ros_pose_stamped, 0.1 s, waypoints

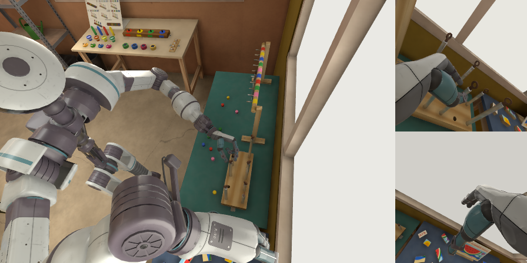R 711 -264 745, 0 0 -100, 100 0 0, 119, tips 21 -14 152, 30 130 154, 6 130 155. L 633 171 211, 34 -87 -34, -93 -37 0, 13, tips 21 -35 153, 23 -82 155, 9 -54 93. Base. Camera 717 -313 1253, -24 50 -83, 96 26 -13
right_pose: {position: {x: 0.7106, y: -0.2644, z: 0.7445}, orientation: {x: 0.707, y: 0.708, z: 0.001, w: 0.001}}
right_gripper: {position: 0.1190}
right_thumb: {thumb_x: 0.0213, thumb_y: -0.0136, thumb_z: 0.1519}
right_index: {index_x: 0.0300, index_y: 0.1296, index_z: 0.1536}
right_middle: {middle_x: 0.0057, middle_y: 0.1303, middle_z: 0.1545}
left_pose: {position: {x: 0.6330, y: 0.1712, z: 0.2111}, orientation: {x: 0.678, y: -0.461, z: 0.473, w: 0.323}}
left_gripper: {position: 0.0130}
left_thumb: {thumb_x: 0.0214, thumb_y: -0.0346, thumb_z: 0.1531}
left_index: {index_x: 0.0230, index_y: -0.0819, index_z: 0.1550}
left_middle: {middle_x: 0.0088, middle_y: -0.0540, middle_z: 0.0927}
base: {forward: 0.0000, left: 0.0000, turn_left: 0.000}

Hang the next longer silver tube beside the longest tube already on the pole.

right_pose: {position: {x: 0.7100, y: -0.2640, z: 0.7448}, orientation: {x: 0.707, y: 0.707, z: 0.006, w: 0.006}}
right_thumb: {thumb_x: 0.0212, thumb_y: -0.0135, thumb_z: 0.1519}
left_pose: {position: {x: 0.6331, y: 0.1668, z: 0.2102}, orientation: {x: 0.677, y: -0.464, z: 0.470, w: 0.326}}
left_gripper: {position: 0.0136}
left_thumb: {thumb_x: 0.0213, thumb_y: -0.0347, thumb_z: 0.1531}
left_index: {index_x: 0.0230, index_y: -0.0827, index_z: 0.1549}
left_middle: {middle_x: 0.0089, middle_y: -0.0543, middle_z: 0.0924}
base: {forward: -0.0001, left: 0.0001, turn_left: 0.000}
